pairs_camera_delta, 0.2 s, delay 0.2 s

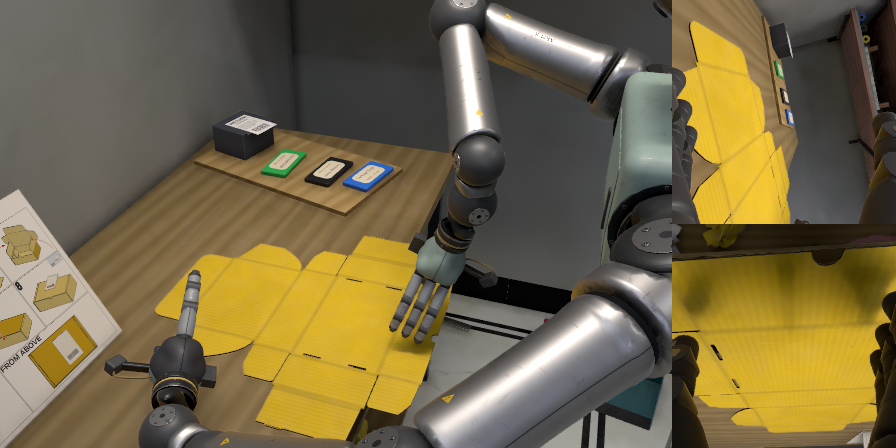R 145 138 1179, -29 74 61, -33 52 -79, 126, tips 0 -74 146, 23 74 147, 0 74 147, -23 74 147. L -235 148 1026, -13 -49 86, 32 -84 -43, 126, tips 0 76 145, 23 -74 147, 0 -74 147, -23 -74 147. Base. Camera 799, -2 -84 -54

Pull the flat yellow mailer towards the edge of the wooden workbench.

R: position x=+10 y=+36 z=+12 rotation rx=-1.8 ry=+1.7 rz=-2.6 thumb thumb_x=+0 thumb_y=-2 thumb_z=+0 index index_x=+0 index_y=+0 index_z=+0 middle middle_x=+0 middle_y=+0 middle_z=+0 ring ring_x=+0 ring_y=+0 ring_z=+0 | L: position x=+3 y=+23 z=+13 rotation rx=+7.4 ry=+1.4 rz=+1.7 thumb thumb_x=+0 thumb_y=+0 thumb_z=+0 | base forward=+0 left=+0 turn_left=+0.0
